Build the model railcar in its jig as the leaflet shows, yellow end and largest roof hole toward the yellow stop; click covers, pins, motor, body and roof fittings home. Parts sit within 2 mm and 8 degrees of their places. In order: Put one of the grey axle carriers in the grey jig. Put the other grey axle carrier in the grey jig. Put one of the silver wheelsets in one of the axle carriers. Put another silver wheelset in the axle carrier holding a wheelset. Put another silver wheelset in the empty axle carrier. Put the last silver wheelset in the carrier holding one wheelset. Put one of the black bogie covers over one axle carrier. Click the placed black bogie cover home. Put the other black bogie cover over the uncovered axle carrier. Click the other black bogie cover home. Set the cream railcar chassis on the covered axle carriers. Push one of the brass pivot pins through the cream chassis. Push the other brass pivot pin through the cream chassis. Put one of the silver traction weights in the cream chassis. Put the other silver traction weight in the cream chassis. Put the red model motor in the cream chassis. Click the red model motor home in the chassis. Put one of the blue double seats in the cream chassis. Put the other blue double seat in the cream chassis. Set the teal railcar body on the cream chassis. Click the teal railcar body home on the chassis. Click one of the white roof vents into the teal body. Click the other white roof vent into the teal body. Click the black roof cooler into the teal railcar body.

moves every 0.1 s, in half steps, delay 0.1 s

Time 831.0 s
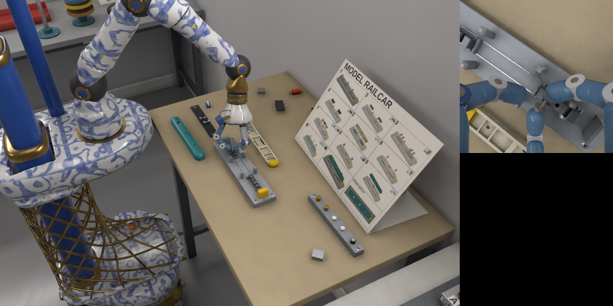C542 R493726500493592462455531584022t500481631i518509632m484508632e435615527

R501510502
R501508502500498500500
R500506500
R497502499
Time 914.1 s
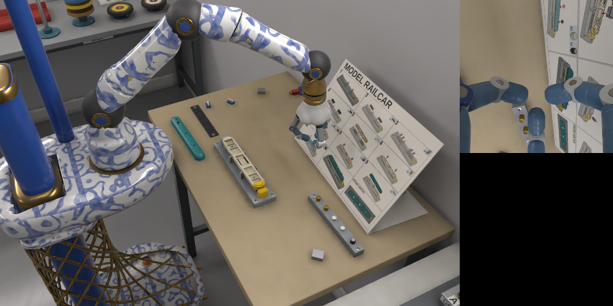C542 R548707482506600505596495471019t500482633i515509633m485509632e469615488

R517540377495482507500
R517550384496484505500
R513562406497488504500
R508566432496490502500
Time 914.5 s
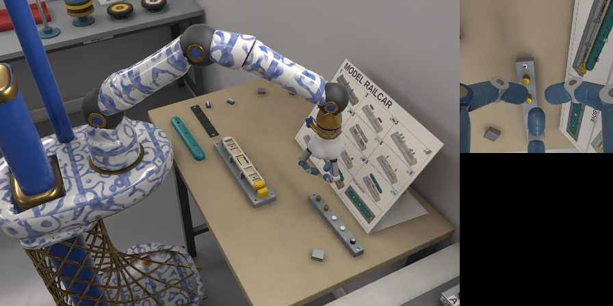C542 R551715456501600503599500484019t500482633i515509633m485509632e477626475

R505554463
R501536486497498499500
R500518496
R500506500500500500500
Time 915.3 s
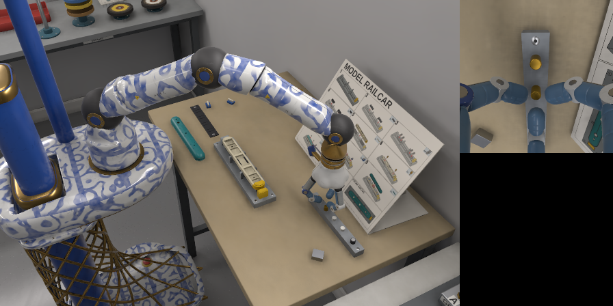C542 R552727446499600501599501489019t500482633i515509633m485509632e481635470

R502520492
R501516497
R500512500
R500510500
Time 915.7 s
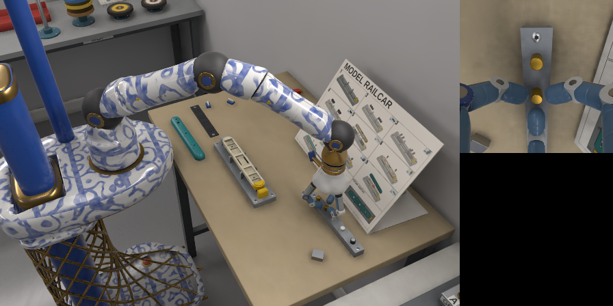C542 R553731445499600501599501489019t500482633i515509633m485509632e482637469

hold
hold
hold
Rt500505500i496497500m504498500
hold
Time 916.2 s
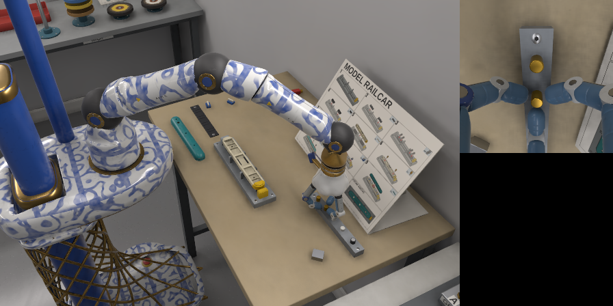C542 R553732445499600501599501489019t500482633i515509633m485509632e482638469

Rt500505500i496497500m504498500
Rt500504500i495497500m504497500
Rt500504500m504497500
Rt500501499i497499498m502499498
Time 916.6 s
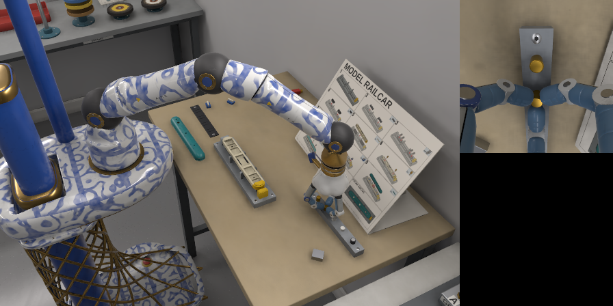C542 R553732445499600501599501489009t500488633i511506634m489506633e482638469

Rt500504496i492496493m507496494
Rt500508493i488493489m512493490
Rt500509493i488493489m513493490
Ri488493491m512494491
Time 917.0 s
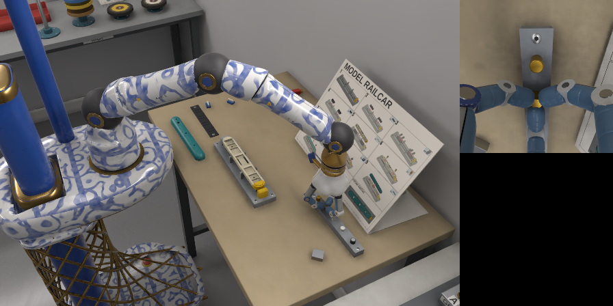C542 R553732445499600501599501489007t500489632i510506632m490506632e482638469

Rt500508495
hold
hold
R500482500
R497462504
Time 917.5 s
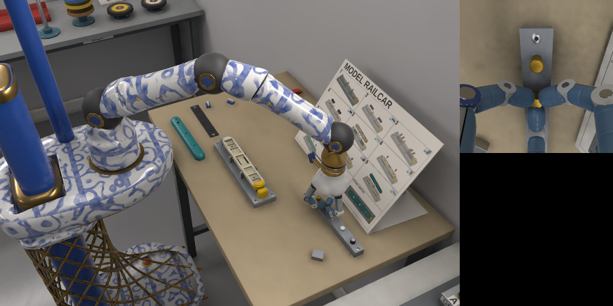C542 R553732445499600501599501489007t500489632i510506632m490506632e482638469

R487442514500496500500
R470434528500492500500
R447436549500488500500
R427446567498484501500
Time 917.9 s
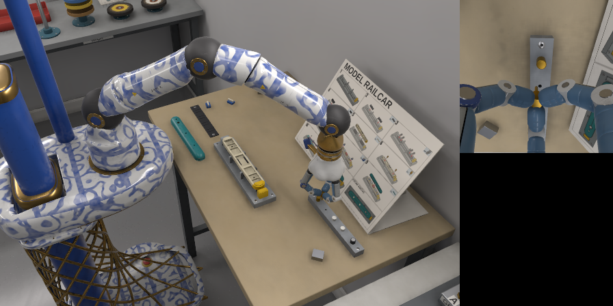C542 R549720449500600501600500492007t500489632i510506632m490506632e478629471

R418460579499480503500
R413470583501480502500
R412480584501480502500
R410486585499478503500
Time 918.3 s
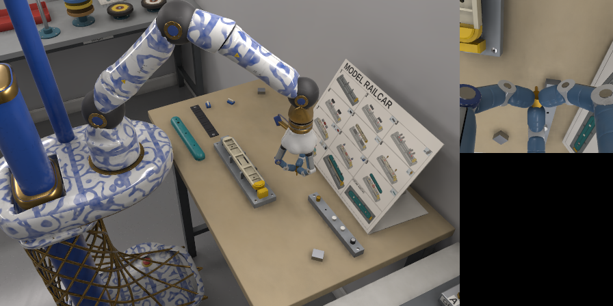C542 R532712466501600501600499506007t500489632i510506632m490506632e465611479

R410492585500478504500
R411496587502478504500
R411502587501478502500
R410506585501478502500
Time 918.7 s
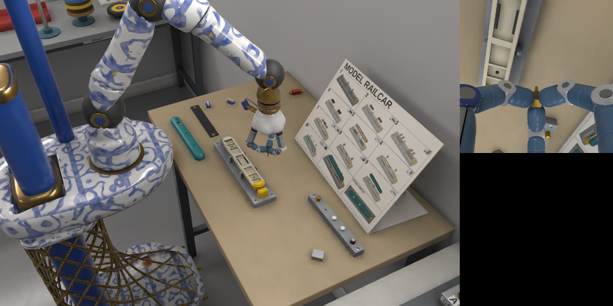C542 R513711484500600500598500522007t500489632i510506632m490506632e450600486

R412512584501480502500
R417518582501480502500
R429526570501482502500
R443530554501486502500
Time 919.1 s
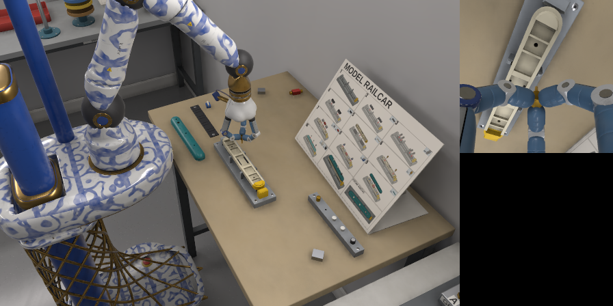C542 R496714501500600500593500536007t500489632i510506632m490506632e439595491

R465530532501492502500
R484524516
R496514505
hold
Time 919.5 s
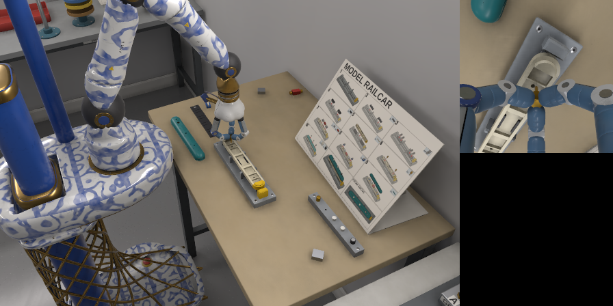C542 R489719507499600500592501540007t500489632i510506632m490506632e439595493

hold
hold
R500504500
R498508501
R498510501500498500500
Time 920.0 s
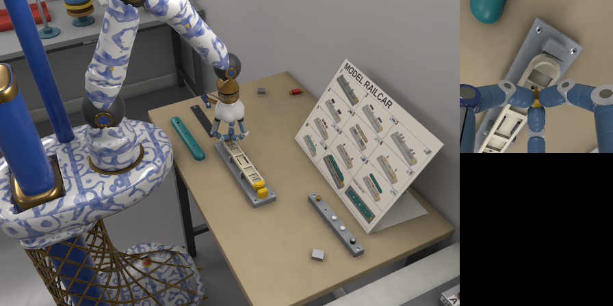C542 R489720507499600500592501540007t500489632i510506632m490506632e439595494

R498510501
R500512500
R500514500
hold
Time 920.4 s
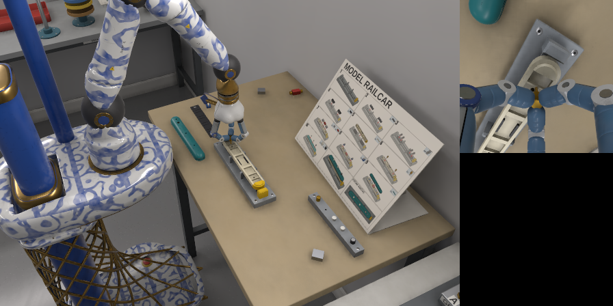C542 R489721507500600500591500541007t500489631i510506632m490506631e440595494

hold
R500502500
R500494500
R500490500
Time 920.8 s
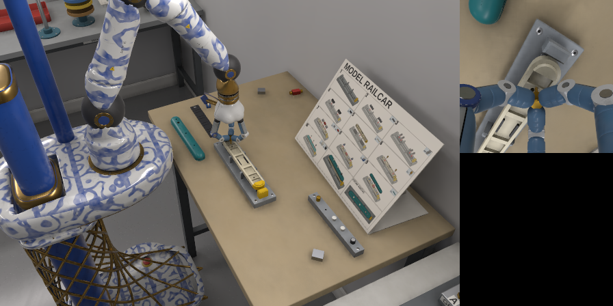C542 R489720507499600500591501541007t500489631i510506632m490506631e440595494

R500488500
R500490500
R500492500
hold
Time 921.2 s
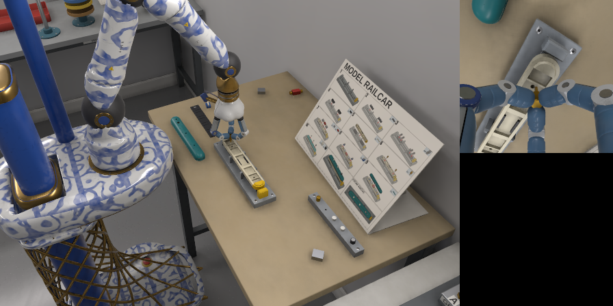C542 R489718507499600500591501541007t500489631i510506632m490506631e438594493

hold
hold
R500510500
R498518501
